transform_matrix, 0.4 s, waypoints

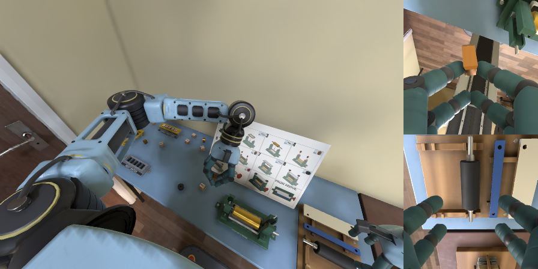R 364 -331 152, 0 0 -100, 100 0 0, 58, tips 19 -37 131, 19 37 131, -19 37 131, -19 -37 131. L 327 99 227, -49 5 -87, 24 -95 -19, 9, tips 18 12 130, 19 -13 130, -19 -6 127, -19 6 127. Base. Camera 125 37 638, 62 34 -71, 48 -88 0
right matrix: 0.002 1.000 -0.002 0.364 1.000 -0.002 0.002 -0.331 0.002 -0.002 -1.000 0.152; gripper: 0.058; thumb: 0.019 -0.037 0.131; index: 0.019 0.037 0.131; middle: -0.019 0.037 0.131; ring: -0.019 -0.037 0.131
left matrix: 0.837 0.244 -0.489 0.327 0.306 -0.951 0.049 0.099 -0.453 -0.190 -0.871 0.227; gripper: 0.009; thumb: 0.018 0.012 0.130; index: 0.019 -0.013 0.130; middle: -0.019 -0.006 0.127; ring: -0.019 0.006 0.127
base: 0.000 0.000 0.000

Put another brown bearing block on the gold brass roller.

right matrix: 0.002 1.000 -0.002 0.364 1.000 -0.002 0.004 -0.332 0.004 -0.002 -1.000 0.152; gripper: 0.059; index: 0.019 0.038 0.131
left matrix: 0.789 -0.007 -0.615 0.320 -0.008 -1.000 0.002 0.030 -0.615 0.003 -0.789 0.189; gripper: 0.000; thumb: 0.019 0.001 0.126; index: 0.019 0.006 0.121; middle: -0.019 0.004 0.122; ring: -0.019 -0.004 0.122
